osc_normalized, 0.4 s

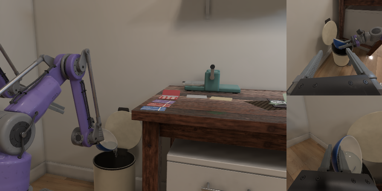R 597 -74 475, 79 48 -39, 56 -82 11, 17. L 532 89 639, 50 -72 -49, -82 -57 0, 80. Camera -520 -724 956, 94 30 -18, 31 -95 0

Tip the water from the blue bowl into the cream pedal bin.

[0.002, -0.095, 0.073, 0.352, -0.032, -0.032, 1.00, 0.000, 0.000, 0.000, 0.000, 0.000, 0.000, -1.00]
